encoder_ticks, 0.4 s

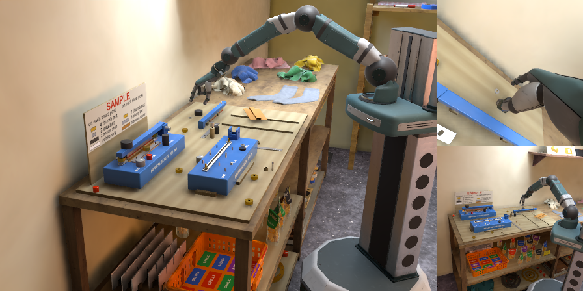R joints 42 53 72 19 0, 607 -468 95, 0 0 -100, 75 -67 0, 22, tips 27 37 124, 20 108 123, 6 41 68. Torso joints 642. Base. Camera 1187 1494 701, -29 -88 -37, -95 31 1
2523,2647,2863,2261,2047,22,27,37,124,20,108,123,6,41,68,642,0,0,2048

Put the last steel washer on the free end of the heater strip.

2523,2647,2863,2261,2047,71,15,-12,123,17,107,124,6,43,74,642,0,0,2048
